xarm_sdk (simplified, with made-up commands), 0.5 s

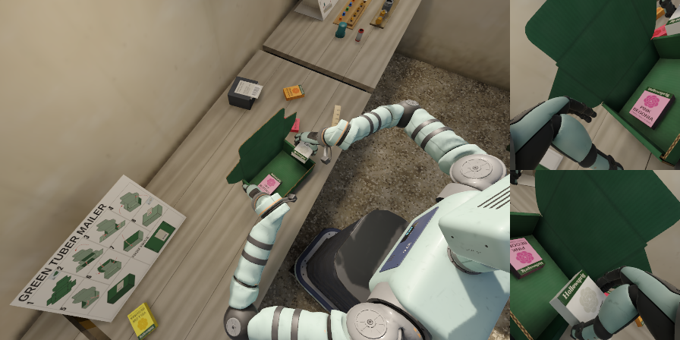R 496 -119 137, 0 0 -100, 100 8 0, 56, tips 13 5 105, 18 73 105, 4 74 106. L 496 149 143, 0 0 -100, -99 14 0, 74, tips 13 4 105, 17 -83 106, 3 -83 105. Base. Camera 309 301 937, 30 -26 -92, -72 -69 -4
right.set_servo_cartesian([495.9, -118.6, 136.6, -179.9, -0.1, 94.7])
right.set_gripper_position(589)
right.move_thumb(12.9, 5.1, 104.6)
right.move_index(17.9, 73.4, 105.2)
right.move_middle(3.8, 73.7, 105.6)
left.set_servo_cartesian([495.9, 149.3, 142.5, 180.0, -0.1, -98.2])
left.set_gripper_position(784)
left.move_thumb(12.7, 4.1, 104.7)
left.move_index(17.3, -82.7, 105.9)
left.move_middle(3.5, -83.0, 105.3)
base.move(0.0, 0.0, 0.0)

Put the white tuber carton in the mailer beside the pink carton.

right.set_servo_cartesian([524.5, -53.4, 62.8, -179.9, 0.0, 89.5])
right.set_gripper_position(436)
right.move_thumb(13.6, 25.3, 102.7)
right.move_index(16.8, 59.0, 104.4)
right.move_middle(3.8, 65.8, 105.0)
left.set_servo_cartesian([494.9, 277.3, 142.1, 180.0, -0.1, -116.2])
left.set_gripper_position(789)
left.move_middle(3.5, -83.5, 105.3)
base.move(0.0, 0.1, 0.0)
